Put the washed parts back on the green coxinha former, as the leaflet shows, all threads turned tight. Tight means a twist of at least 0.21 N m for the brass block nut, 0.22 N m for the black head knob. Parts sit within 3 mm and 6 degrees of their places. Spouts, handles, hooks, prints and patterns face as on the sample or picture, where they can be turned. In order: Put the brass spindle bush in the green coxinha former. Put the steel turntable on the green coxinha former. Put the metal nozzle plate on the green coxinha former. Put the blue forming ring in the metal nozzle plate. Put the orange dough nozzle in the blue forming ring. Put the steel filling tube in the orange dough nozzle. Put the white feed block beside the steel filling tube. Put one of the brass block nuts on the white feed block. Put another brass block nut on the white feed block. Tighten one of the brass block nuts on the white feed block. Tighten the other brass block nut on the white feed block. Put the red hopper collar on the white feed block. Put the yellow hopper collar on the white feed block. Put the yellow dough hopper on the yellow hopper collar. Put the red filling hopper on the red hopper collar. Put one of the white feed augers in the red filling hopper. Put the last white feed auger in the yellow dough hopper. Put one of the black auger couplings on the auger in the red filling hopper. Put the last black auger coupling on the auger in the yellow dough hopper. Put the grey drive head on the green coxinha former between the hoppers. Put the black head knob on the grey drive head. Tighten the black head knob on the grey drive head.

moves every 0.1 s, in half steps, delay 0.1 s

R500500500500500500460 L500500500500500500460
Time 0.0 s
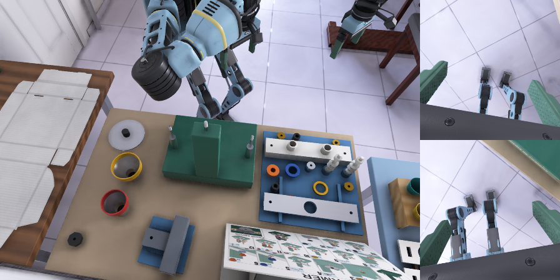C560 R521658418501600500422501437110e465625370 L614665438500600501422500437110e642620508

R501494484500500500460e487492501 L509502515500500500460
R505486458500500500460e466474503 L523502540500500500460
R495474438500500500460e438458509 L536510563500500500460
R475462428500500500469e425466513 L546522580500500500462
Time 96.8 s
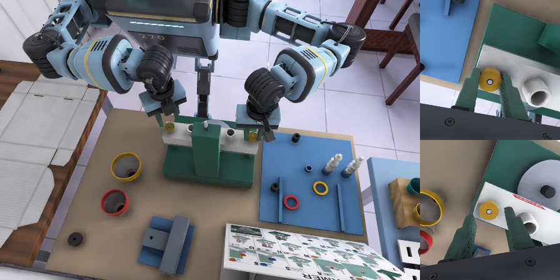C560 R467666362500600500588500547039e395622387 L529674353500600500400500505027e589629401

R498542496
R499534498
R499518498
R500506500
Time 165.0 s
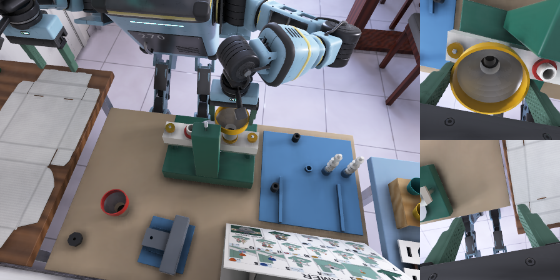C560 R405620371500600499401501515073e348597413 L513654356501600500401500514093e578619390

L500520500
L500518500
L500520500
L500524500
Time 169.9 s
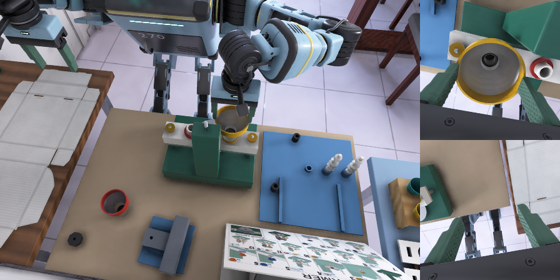C560 R405621371500600499401501515073e348597413 L513651355500600499401500514082e578618390

L500516500
L499520498
L498524496
L500526496
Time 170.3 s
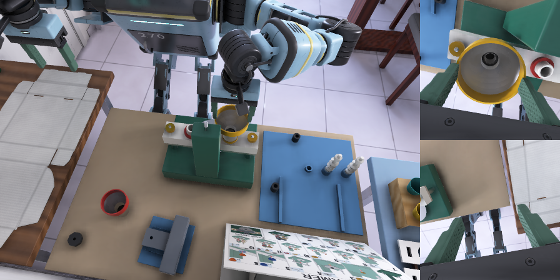C560 R405620372501600498401501515073e348597413 L513651356500600499401500514082e578618391

L500532496
hold
L500524496
L500512496
L500496496
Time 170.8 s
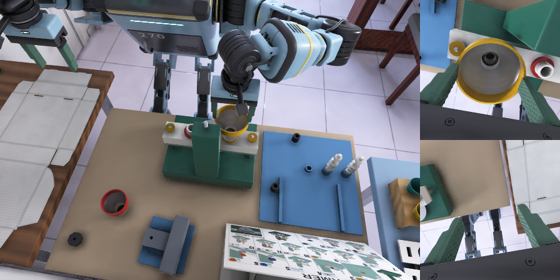C560 R405621372501600499401501515073e348597413 L513651356500600500401500514082e578619390

L500484496
L499484498
hold
L500498500
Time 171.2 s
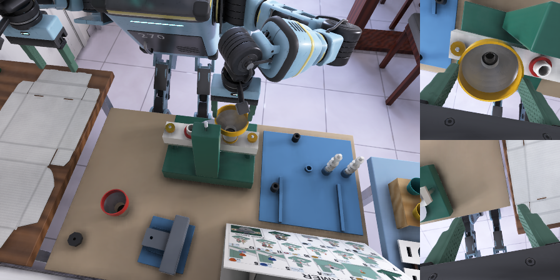C560 R405621371500600499401501515073e348597413 L513649355500600500401500514082e578618390

hold
L500500500500500500522
hold
hold
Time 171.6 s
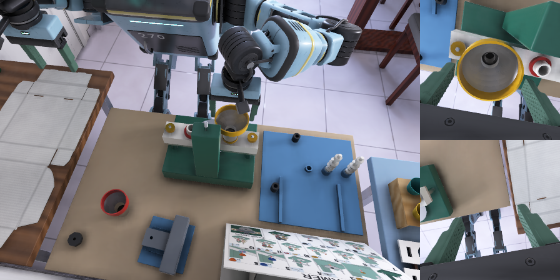C560 R405621371500600499401501515073e348597413 L513649355500600499401500514099e578618390

hold
L500496500
L500476500e499484503
L501454497500502500500e496464506
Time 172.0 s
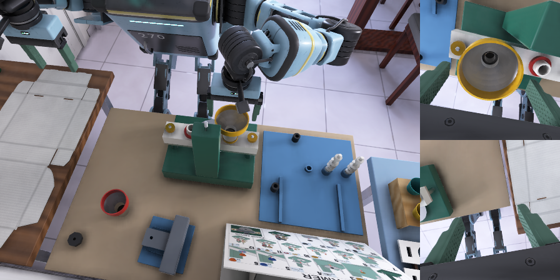C560 R405621371500600499401501515073e348597413 L513648356500600500401500514104e578618390

L510442478500508500500e490462502
L518444454500516500500e482468495
L526460428500520500500e480468494
L532480412499522498500e474476488
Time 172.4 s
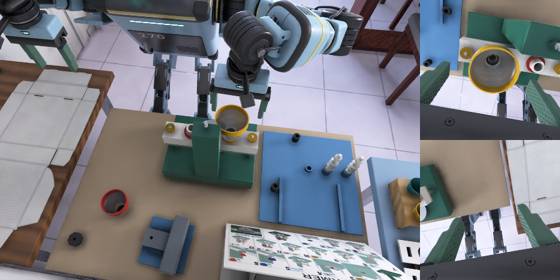C560 R405621371500600499401501515073e348597413 L516637349499600500402499522104e575611390

L535498404499522498500
L532516403498522501500
L529536407498522501500
L525550411497524499500
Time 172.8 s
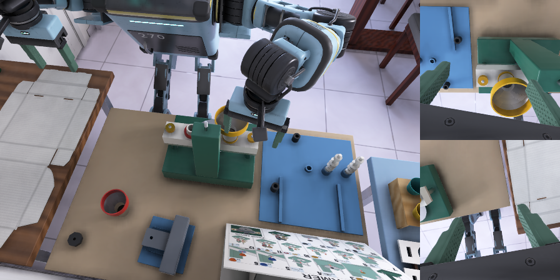C560 R405621371500600499401501515073e348597413 L523637329498600500407499537104e569608386

L520560416499524498500
L517568423499522498500e463522473
L514574431497522499500e466524474
L512576441497520499500e469532477
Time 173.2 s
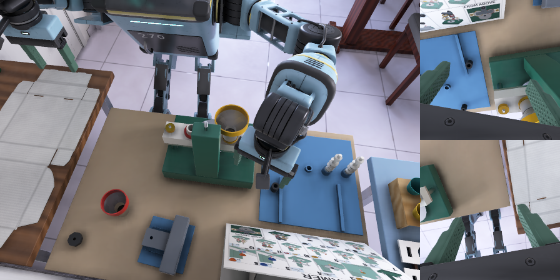C560 R405621371500600499401501515073e348597413 L527650312499600500415499552104e562613380

L508572456497518499500e479532483
L503560474497514499500
L501534488
L499514498500502500500
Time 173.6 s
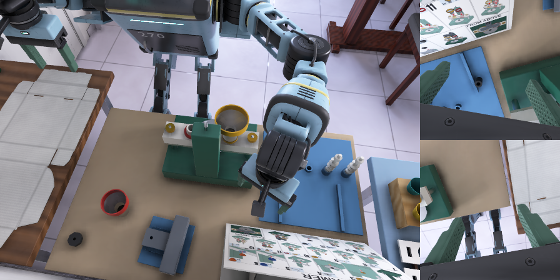C560 R405621371500600499401501515073e348596413 L529663304499600499422500562104e557619376

hold
hold
hold
B501500507
B504499520
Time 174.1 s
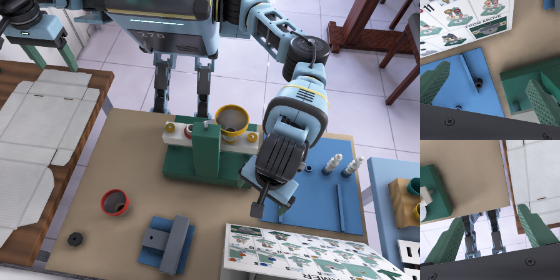C560 R405621371500600499401501515073e348596413 L529664304499600499422500562104e557620376

B507498536
L501502497 B509498549
B510497560
B512497567
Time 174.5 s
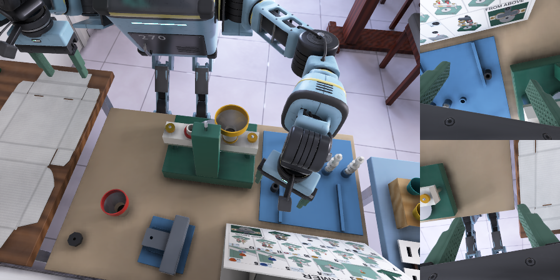C560 R415621364501600499400501506073e354596400 L544664309499600499416500555104e565620383

B513497572
B513497574
B513497573
B512497568
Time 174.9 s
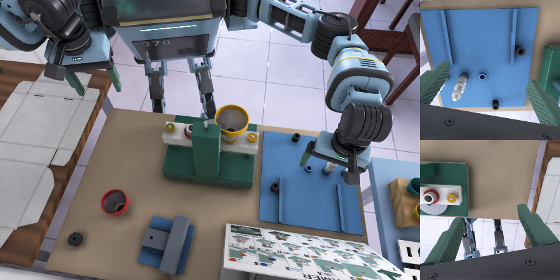C560 R438621351501600499401501485073e371596374 L576664324499600499407500536104e581620401

B510498560
B509498550
B507498537
B504499523
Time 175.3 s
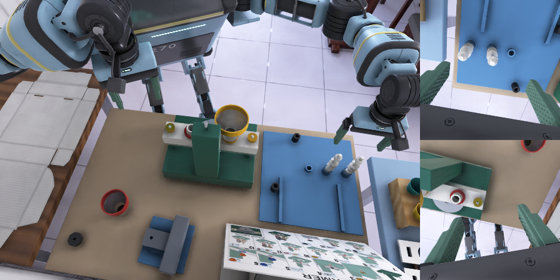C560 R460621345501600499406501467073e390596354 L601664343499600499402500518104e592620420

hold
hold
hold
hold
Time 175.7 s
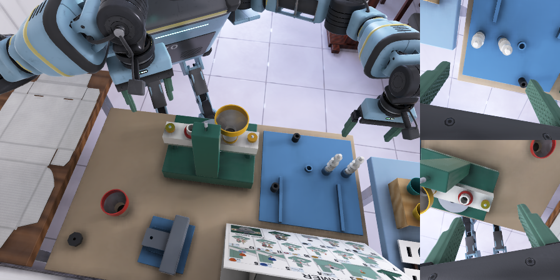C560 R465621344501600499407501463073e395596350 L606664348499600499401500514104e594620424

hold
hold
hold
R486516489500504500520
